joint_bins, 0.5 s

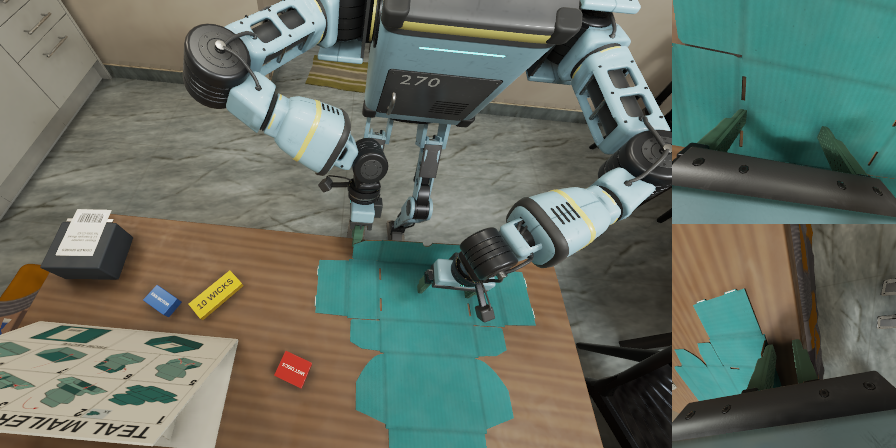R joints 126 37 -124 126 -124 64 8, 447 -162 834, 36 1 -93, -93 -4 -36, 25. L joints 111 14 -103 77 88 -74 64, 548 52 815, 1 0 -100, 1 -100 0, 100. Torso joints 411. Base. Camera 782 -209 1497, -48 -1 -87, -10 99 4

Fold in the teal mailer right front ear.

130 126 133 115 138 106 115 140 129 128 128 129 128 128 128 232 127 128 128 128
